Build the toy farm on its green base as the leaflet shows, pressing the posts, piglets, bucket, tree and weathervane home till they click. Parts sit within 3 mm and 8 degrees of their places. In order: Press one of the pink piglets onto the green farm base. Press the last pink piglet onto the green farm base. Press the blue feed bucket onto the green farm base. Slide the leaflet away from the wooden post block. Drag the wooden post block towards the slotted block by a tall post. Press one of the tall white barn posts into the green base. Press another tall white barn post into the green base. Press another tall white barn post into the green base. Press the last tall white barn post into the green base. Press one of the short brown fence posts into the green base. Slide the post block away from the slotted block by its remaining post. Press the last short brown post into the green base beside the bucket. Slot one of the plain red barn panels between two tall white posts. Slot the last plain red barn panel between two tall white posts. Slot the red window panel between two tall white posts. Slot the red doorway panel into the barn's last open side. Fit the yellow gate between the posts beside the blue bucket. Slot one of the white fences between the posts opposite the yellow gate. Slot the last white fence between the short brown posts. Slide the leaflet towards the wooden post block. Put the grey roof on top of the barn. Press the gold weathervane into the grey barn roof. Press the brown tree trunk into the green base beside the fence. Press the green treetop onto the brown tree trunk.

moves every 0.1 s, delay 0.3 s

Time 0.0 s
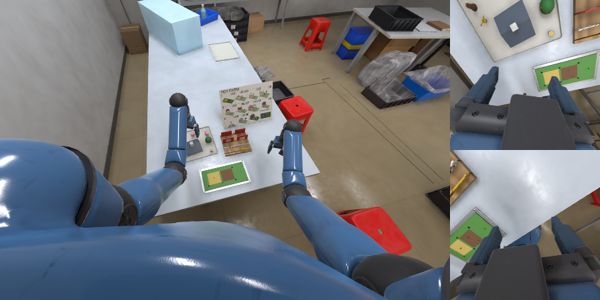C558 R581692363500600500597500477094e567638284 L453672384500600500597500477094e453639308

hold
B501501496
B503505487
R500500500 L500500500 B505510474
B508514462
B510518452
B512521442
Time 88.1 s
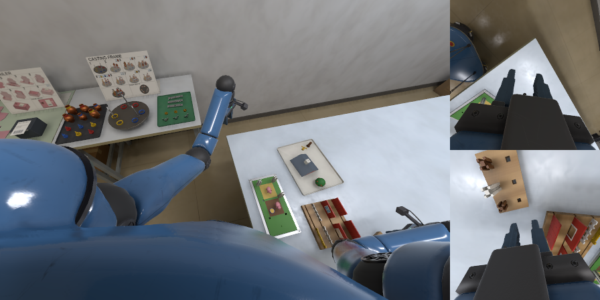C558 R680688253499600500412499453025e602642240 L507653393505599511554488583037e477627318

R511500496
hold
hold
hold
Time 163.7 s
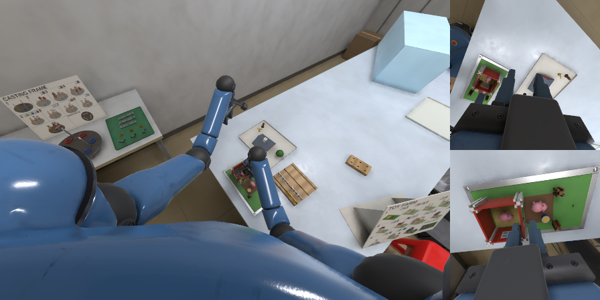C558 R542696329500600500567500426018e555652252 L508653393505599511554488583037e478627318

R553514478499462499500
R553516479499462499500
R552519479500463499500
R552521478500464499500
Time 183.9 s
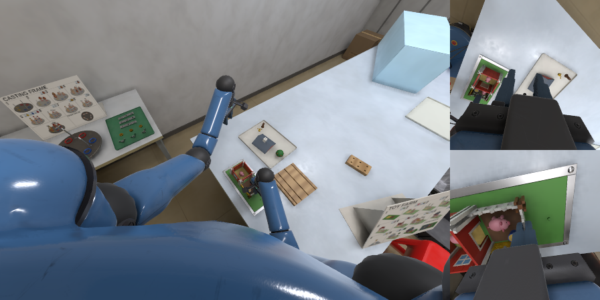C558 R548716313500600500555500417003e558654234 L507653393505599511554488583037e477627318

hold
hold
hold
R500500500500500500510
R500500500500500500509
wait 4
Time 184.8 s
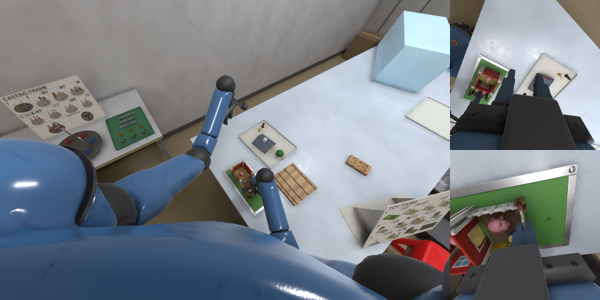C558 R548716313500600500555500417003e558654234 L508653393505599511554488583037e477627318

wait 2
R500490500 L497497509505501503500
R500479499501501500500 L494493520511501506500
R501464496504501500500 L492485533519502510500
R502450493506500501500 L489478545526503513500
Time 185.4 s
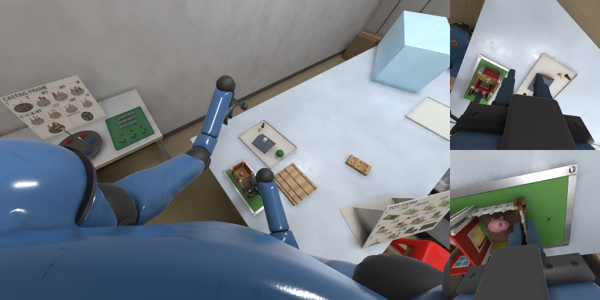C558 R548716313500600500555500417012e558654234 L507653393504599512554487583037e477627318

R502444492506500501500 L489473550531503515500
R503447491505501500500 L492471549533502516500
R502459493503501500500 L495471545533503516500
R501474495502500500500 L498474540533503515500
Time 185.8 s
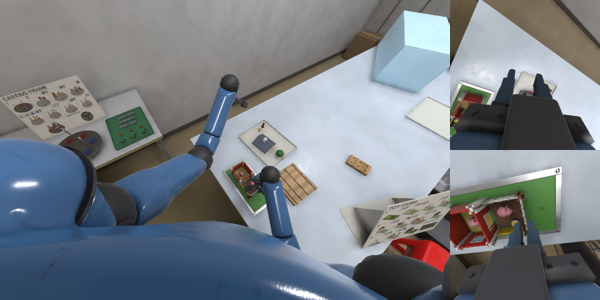C558 R548698311499600507555506416012e558654230 L503646410490590543560471575037e479626318

R501487498501500500500 L502477532533503514500
L505480524532503514500
L507485514525502510500
L507490506517502506500
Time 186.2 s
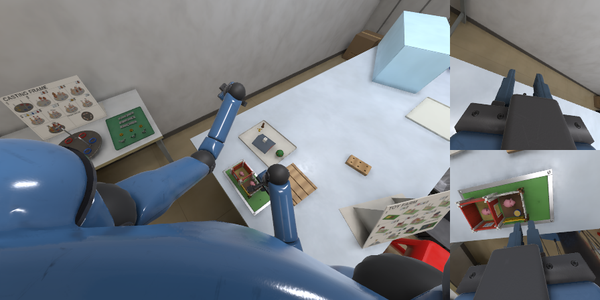C558 R549682309499599512554511417012e559654228 L502634429475554580571454553037e482627315

L503495502508501503500
L501499500503500501500
hold
hold
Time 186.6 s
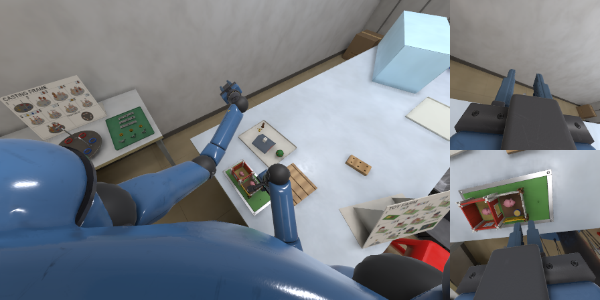C558 R549682309499599512554511416012e559654228 L504629435473523593579450535037e482631311

hold
B500501497
B500504491
B500507485
B499510480
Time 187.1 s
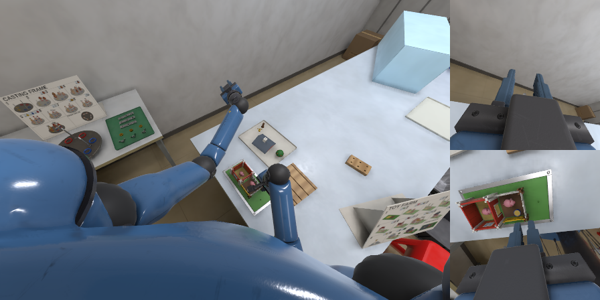C558 R549682309499599512554510416012e559654228 L505628435472521594579450535037e483631311

B499512474
B499515468
B500517462
B500519457
